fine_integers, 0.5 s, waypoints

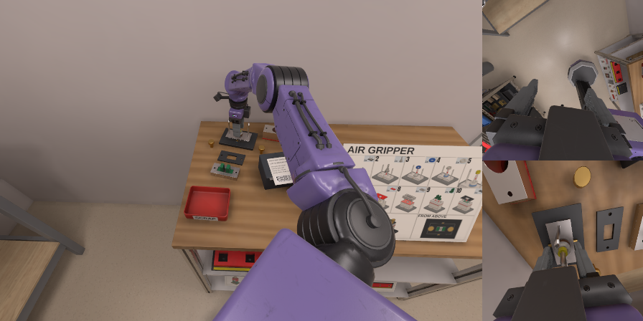R 549 -584 61, 0 0 -100, -42 91 0, 45. L 404 426 509, 0 0 -100, 0 -100 0, 94. Base. Head -50 49. Camera 101 -60 669, 41 -50 -76, -77 -64 0
54925,-58418,6080,6734,-30640,-40,4459,40399,42603,50907,-31413,4,3,9400,0,0,0,-8776,8638

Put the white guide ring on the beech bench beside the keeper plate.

54820,-58404,5709,6874,-30632,28,4459,40330,42709,50872,-31419,-1,-11,9400,36,-1,0,-8753,8638
